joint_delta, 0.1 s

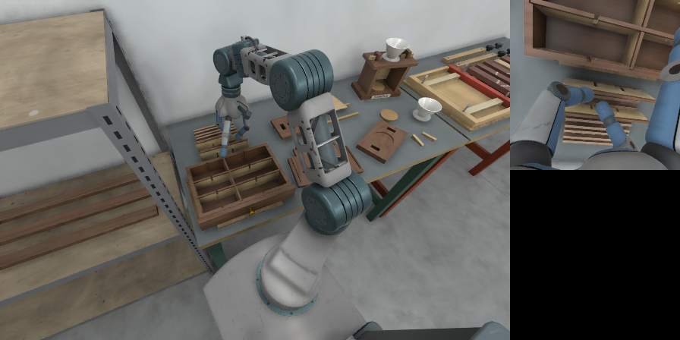R joints 67 -67 35 78 -18 72 -32, 554 -102 955, -10 9 -99, 66 75 0, 12, tips 0 -15 157, 124 0 138, 0 15 157, -124 0 138. Torso joints 585. Base. Head -30 54. Camera 3 126 1548, 51 -29 -81, -50 -86 0

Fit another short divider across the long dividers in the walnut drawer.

R460582502502449475719501t500501500i500500500m500500500r500500500
